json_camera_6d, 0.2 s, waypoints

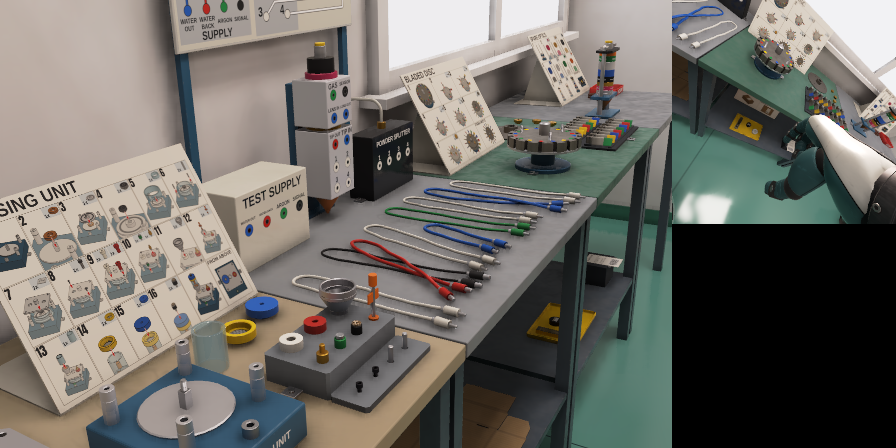R 996 -264 1741, 4 94 34, -73 -20 65, 44, tips 15 6 125, 15 86 126, 6 43 74, -10 40 66, -21 39 59. Base. Camera 548, -4 -94 -34
{"arm": {"position": [0.996, -0.264, 1.741], "rotation": [-0.678, 0.274, -0.682, -0.734, -0.201, 0.649], "gripper": 0.044, "thumb": [0.015, 0.006, 0.125], "index": [0.015, 0.086, 0.126], "middle": [0.006, 0.043, 0.074], "ring": [-0.010, 0.040, 0.066], "little": [-0.021, 0.039, 0.059]}, "base": [0.000, 0.000, 0.000]}

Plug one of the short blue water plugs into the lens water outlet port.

{"arm": {"position": [0.995, -0.264, 1.740], "rotation": [-0.678, 0.275, -0.682, -0.734, -0.201, 0.649], "gripper": 0.050, "thumb": [0.015, 0.003, 0.124], "index": [0.015, 0.091, 0.125], "middle": [0.006, 0.043, 0.075], "ring": [-0.010, 0.040, 0.067], "little": [-0.021, 0.039, 0.060]}, "base": [0.000, 0.000, 0.000]}
